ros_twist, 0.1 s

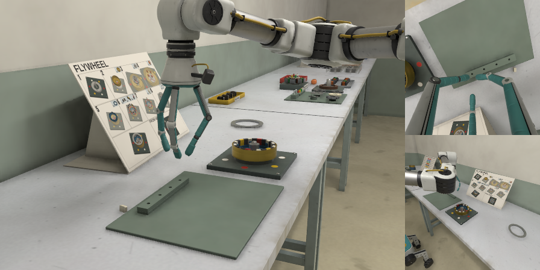R 607 -177 83, 1 2 -100, 79 61 2, 39, tips 0 -15 199, 13 8 200, -40 24 199. Base. Camera 207 598 356, 39 -88 -26, -91 -41 0

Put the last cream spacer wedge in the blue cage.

twist: {linear: {x: 0.077, y: 0.177, z: 0.001}, angular: {x: 0.08, y: 0.06, z: 0.14}}
gripper: {position: 0.039}
thumb: {thumb_x: 0.000, thumb_y: 0.000, thumb_z: 0.000}
index: {index_x: 0.000, index_y: 0.000, index_z: 0.000}
middle: {middle_x: 0.000, middle_y: 0.000, middle_z: 0.000}
cmd_vel: {linear: {x: 0.000, y: 0.000}, angular: {z: 0.00}}
